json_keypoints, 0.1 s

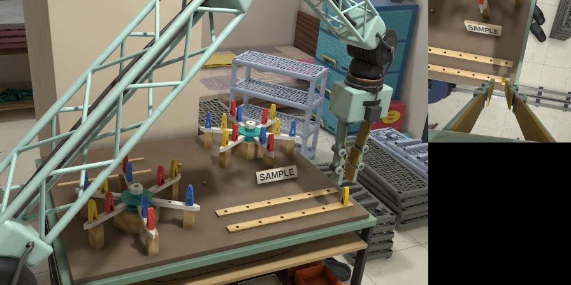R 350 -856 890, 0 3 -100, 3 -100 -3, 32. Base. Camera -568 -77 1538, 82 -36 -45, -39 -92 5
{"arm": {"points": [350.2, -859.2, 1010.4, 349.4, -829.8, 891.1, 351.0, -882.2, 889.7]}, "base": [0.0, 0.0, 0.000]}

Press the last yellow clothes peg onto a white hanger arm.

{"arm": {"points": [349.1, -868.6, 1001.5, 349.1, -842.4, 881.5, 349.4, -894.8, 881.5]}, "base": [0.0, -0.1, 0.000]}
